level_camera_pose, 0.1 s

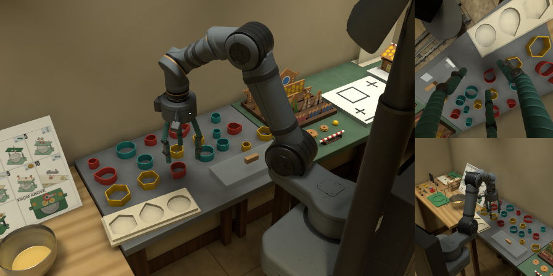R -94 802 982, 0 100 0, -77 -1 -64, 86. Base. Camera 944, -1 61 80, 100 2 0
R476701495500600500423499436086 B500500500

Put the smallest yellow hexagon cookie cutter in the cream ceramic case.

R488703505500600500422500438075
